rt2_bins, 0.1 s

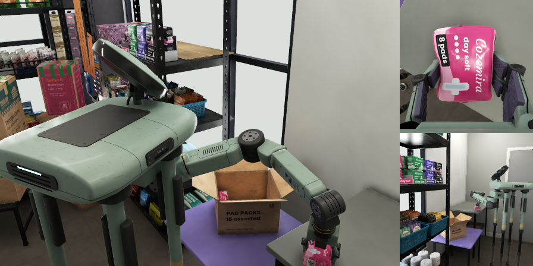R 272 -575 866, 32 2 -95, 6 -100 -1, 73. Base. Camera -613 -627 1641, 81 43 -40, 46 -89 -2

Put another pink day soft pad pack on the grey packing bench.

0 128 128 126 128 128 128 102 128 128 128
